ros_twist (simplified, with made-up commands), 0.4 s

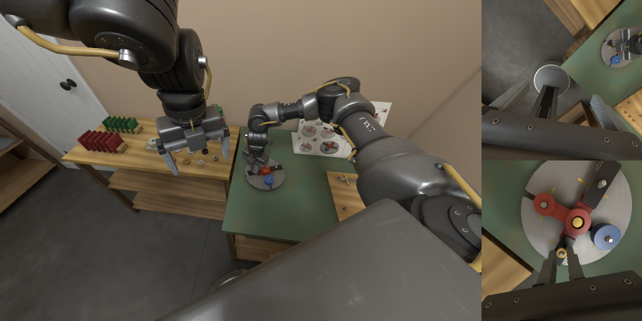R 527 -278 63, 0 0 -100, -86 -50 0, 18. L 384 -45 389, 0 0 -100, 0 -100 0, 110. Base. Camera 122 -31 674, 60 -26 -76, -40 -92 0

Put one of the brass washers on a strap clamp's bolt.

right_twist: {linear: {x: 0.000, y: 0.000, z: -0.003}, angular: {x: 0.00, y: 0.00, z: 0.00}}
right_gripper: {position: 0.030}
left_twist: {linear: {x: 0.000, y: 0.000, z: 0.000}, angular: {x: 0.00, y: 0.00, z: 0.00}}
left_gripper: {position: 0.110}
cmd_vel: {linear: {x: 0.000, y: 0.000}, angular: {z: 0.000}}
